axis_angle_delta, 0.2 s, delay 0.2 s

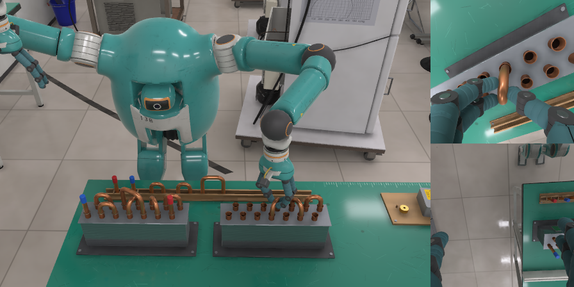R 336 -342 1201, 0 0 -100, 0 100 0, 126, tips 0 -75 146, 12 74 147, -12 74 147. L 536 359 963, 3 7 -100, -50 -86 -8, 8, tips 0 13 145, 12 -12 146, -12 -11 147. Base. Camera 1313 233 1748, -79 -3 -61, -3 100 -1

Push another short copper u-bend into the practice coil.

right position: 0.0 0.0 0.0
left position: 0.0 0.0 -0.1; rotation: -0.23 0.97 -0.03 0.1; gripper: 1.8; thumb: 0.0 0.5 0.0; index: 0.0 -0.6 0.0; middle: 0.0 -0.6 0.0
base: 0.0 0.0 0.0
